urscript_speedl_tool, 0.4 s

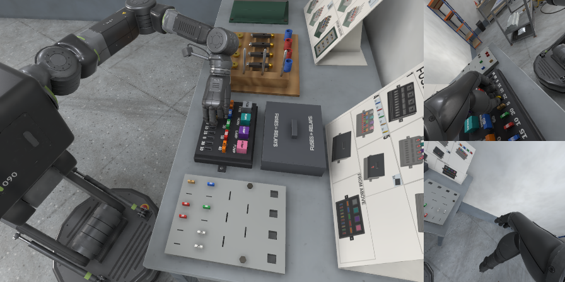R -285 333 27, 0 100 0, 90 0 -43, 96, tips 15 -12 123, 21 106 124, 4 106 125, -13 107 122, -28 104 102. L -34 612 533, 0 100 -7, 24 7 97, 0, tips 15 -41 124, 23 -56 125, 5 -55 125, -10 -43 56, -22 -42 51. Base. Camera 655, -5 81 59, 100 6 0

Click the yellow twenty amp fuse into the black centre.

speedl(in_tool([0.001, 0.002, 0.000, 0.00, 0.00, 0.00]), a=5) # right
rq_move(0) # right
set_thumb([0.000, 0.000, 0.000]) # right
set_index([0.000, 0.000, 0.000]) # right
set_middle([0.000, 0.000, 0.000]) # right
set_ring([0.000, 0.000, 0.000]) # right
set_little([0.000, 0.000, 0.000]) # right
speedl(in_tool([-0.002, 0.001, -0.014, 0.00, 0.00, 0.00]), a=5) # left
rq_move(255) # left
set_thumb([0.000, 0.000, 0.000]) # left
set_index([0.000, 0.000, 0.000]) # left
set_middle([0.000, 0.000, 0.000]) # left
set_ring([0.000, 0.000, 0.000]) # left
set_little([0.000, 0.000, 0.000]) # left
set_base([0.000, 0.000, 0.000])
